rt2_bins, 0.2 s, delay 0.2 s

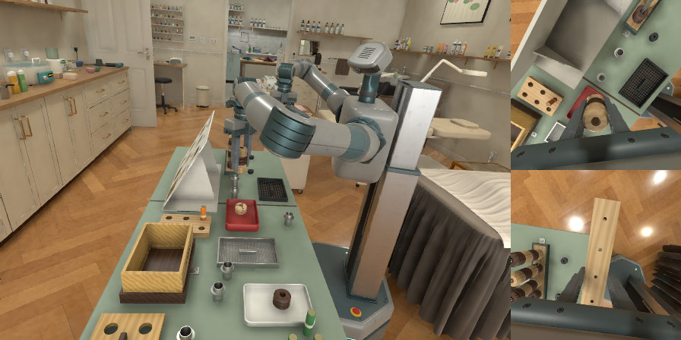R 396 -235 187, 0 0 -100, -97 -26 0, 50. L 473 289 170, 0 1 -100, -53 -84 0, 40. Base. Camera 276 1200 580, 14 -90 -42, -98 -19 9

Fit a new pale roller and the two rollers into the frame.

0 128 128 128 128 128 128 176 141 93 135 128 128 129 195 128 128 128
